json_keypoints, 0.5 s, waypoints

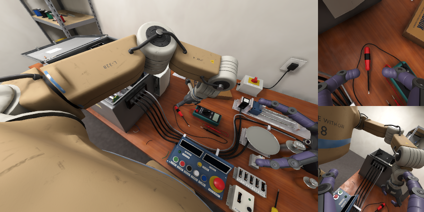R 318 -112 1091, -26 96 -10, 87 28 41, 126, tips 0 -74 146, 0 74 147. L 484 125 869, 30 32 -90, 84 -54 9, 38, tips 0 27 130, 0 -27 131. Camera 87 39 1331, 51 34 -79, 55 -84 0
{"right": {"points": [349.3, -227.1, 1103.1, 254.6, -132.1, 1061.3, 381.7, -91.6, 1121.1], "thumb": [0.0, -74.4, 146.1], "index": [0.0, 73.6, 146.7]}, "left": {"points": [448.8, 87.3, 977.4, 508.6, 109.9, 871.8, 460.1, 140.8, 866.8], "thumb": [0.0, 27.5, 130.0], "index": [0.0, -26.9, 130.7]}}

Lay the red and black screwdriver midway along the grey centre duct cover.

{"right": {"points": [349.6, -227.3, 1052.7, 254.9, -132.3, 1010.9, 381.9, -91.8, 1070.7]}, "left": {"points": [449.4, 87.9, 926.4, 509.4, 110.4, 820.9, 460.4, 141.7, 815.8], "thumb": [0.0, 27.2, 130.3], "index": [0.0, -26.5, 130.6]}}
